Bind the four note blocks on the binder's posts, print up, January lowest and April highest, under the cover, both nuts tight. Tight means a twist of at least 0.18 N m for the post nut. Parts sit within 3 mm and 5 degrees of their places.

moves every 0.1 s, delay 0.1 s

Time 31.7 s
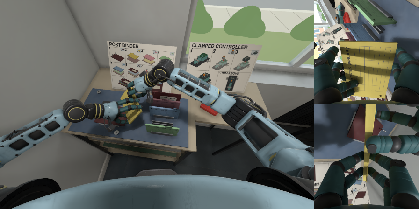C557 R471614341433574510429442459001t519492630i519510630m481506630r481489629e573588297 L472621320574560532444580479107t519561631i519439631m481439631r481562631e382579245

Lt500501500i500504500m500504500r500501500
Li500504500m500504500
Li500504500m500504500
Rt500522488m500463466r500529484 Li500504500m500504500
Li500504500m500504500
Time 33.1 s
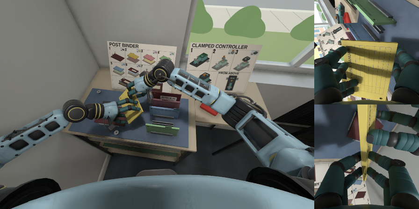C557 R471614341433574510429442459001t519491631i519509630m481505629r481488630e573588297 L472621320574560532444580479090t519562631i519456631m481454631r481562631e382579245

Li500504500m500505500
R501498499500500500500 Li500505500m500506500
Ri500466472m500464467
Li500505500m500501500
Li500505500
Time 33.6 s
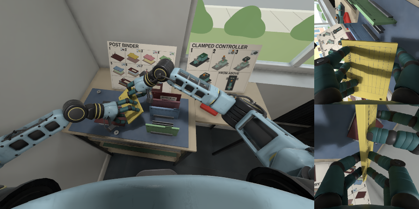C557 R471614341434574510429442460001t519491631i519509630m481505629r481488630e573587297 L472621320574560532444580479084t519562631i519461631m481458631r481562631e382579245

Li500505500
Li500505500
Li500505500
Li500505500
Li500505499
Li500505499
Rt499522488i501467473m500464468r501530483 Li500505500
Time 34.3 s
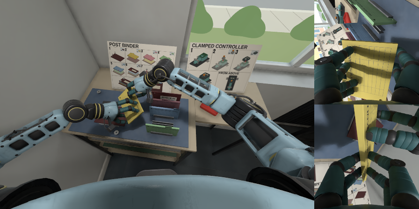C557 R471614341433574510429442459001t519491631i519508629m481505629r481487630e573587297 L472621320574560532444580479075t519562631i519470631m481457631r481562631e382579245

Li500505500
Li500505500
Li500505500
Li500505500
Li500505500
Rt500523487i500467474 Li500505500
Li500505500
Li500505500
Li500506500
Ri500468475m500464469
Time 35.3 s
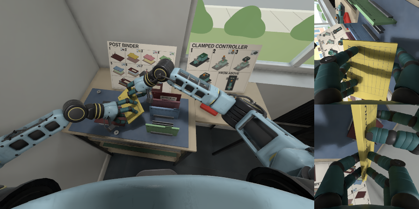C557 R471614342433574510429442459001t518490631i519508629m481505629r481487630e573587297 L472621320574560532444580479067t519562631i519479632m481457631r481562631e382579245

Li500506499
Li500507499
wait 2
Li500506500
hold
Li500506500
Rt500524487i500469477 Li500507499
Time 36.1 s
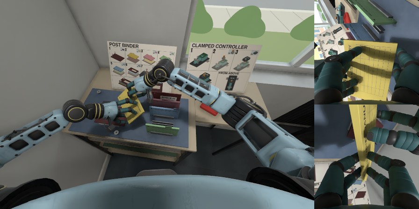C557 R471614342433574510429442459001t518490631i519507629m481505629r481487630e573587297 L472621319574560532444580479061t519562631i519485632m481457631r481562631e382579245

Li500507499
Li500507499
Li500507499
Li500507499
Lt500498501i500503499m500502501r500498501
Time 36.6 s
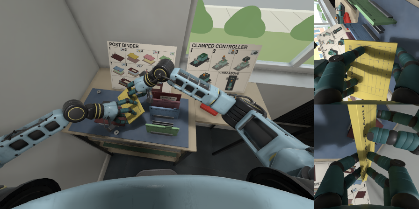C557 R471614342433574510429442459001t518490631i519507629m481505629r481487630e573587297 L472621319574560532444580479055t519562631i519491632m481457631r481562631e382579245

Lt500491502i500511495m500513500r500487503
Lt500483503i500519489m500523497r500475504
R501499498t500525486i500470478m500465470r500530482 Lt500486502i500517490m500519497r500479503
Lt500501500i500500501m500498500r500498500
Lt500510499i500485508m500484502r500511498
Lt500513499i500482508m500482502
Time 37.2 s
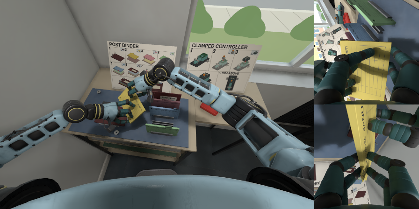C557 R472614342434574510429442459001t518490631i519507628m481505629r481487630e573587297 L472622319574560532444580478031t519553633i519506624m481474629r481552633e382579245

Lt500507499i500484504m500484501r500508499
Lt500504499i500462501m500472500r500506499
Ri500471479 Lt500502499i500449497
Li500440493
Rt500526485r500531481 Li500463497
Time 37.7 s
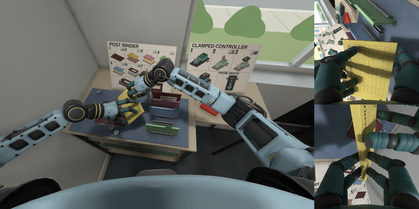C557 R471614341434574510429442459001t519490631i519507629m481505629r481487630e573587297 L472621320574560532444580479082t519565631i519467632m481441632r481566631e382579245

Li500486501
Li500498502
L502500498500499503500i500502502
L502500499499498506500
L503500499499496509500
